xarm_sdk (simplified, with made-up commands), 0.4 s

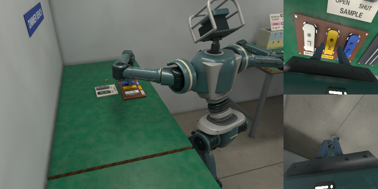R 180 -457 885, 0 -1 -100, -86 -51 0, 19. L 509 275 863, 1 0 -100, 96 -29 1, 44. Base. Camera -718 905 1560, 74 -44 -50, -52 -85 -2
right.set_servo_cartesian([179.5, -457.5, 885.1, 179.9, -0.4, -59.1])
right.set_gripper_position(146)
left.set_servo_cartesian([508.7, 275.4, 863.5, 179.5, 0.0, 73.1])
left.set_gripper_position(336)
base.move(0.0, 0.0, 0.0)

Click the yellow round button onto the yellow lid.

left.set_servo_cartesian([508.5, 275.2, 878.1, 179.6, 0.1, 73.0])
base.move(0.1, 0.0, 0.0)
